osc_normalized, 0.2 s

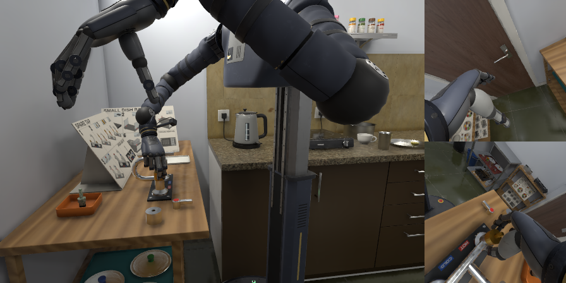R 369 -116 83, 0 -1 -100, -8 100 -1, 42, tips 14 18 125, 24 75 125, 6 75 126, -10 40 66, -22 39 60. L 494 359 376, 0 0 -100, -100 0 0, 96, tips 15 12 123, 21 -106 124, 4 -106 125, -13 -107 122, -28 -104 102. Base. Camera 491 762 392, -34 -91 -22, -94 35 -1

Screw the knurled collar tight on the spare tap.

[-0.003, 0.001, -0.001, -0.001, 0.000, 0.571, 0.13, 0.000, 0.000, 0.000, 0.000, 0.000, 0.000, 0.000, 0.000, 0.000, 0.000, 0.000, 0.000, 0.000, 0.000, 0.000, 0.000, 0.000, 0.000, 0.000, 0.000, 0.000, -1.00, 0.000, 0.000, 0.000, 0.000, 0.000, 0.000, 0.000, 0.000, 0.000, 0.000, 0.000, 0.000, 0.000, 0.000, 0.000, 0.000, 0.000, 0.000]
